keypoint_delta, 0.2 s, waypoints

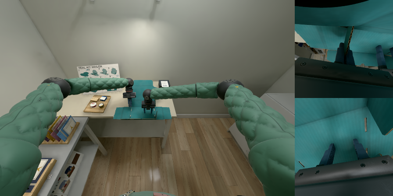R 7 727 603, 0 100 0, 100 0 -1, 50. L -160 692 651, 3 83 -55, 99 -8 -6, 2. Base. Head 0 42. Camera 1542, 0 68 74, 100 0 0

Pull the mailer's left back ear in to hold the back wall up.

R501506501499501500499501500 L500502499496501501505500501 B500500500 E501500
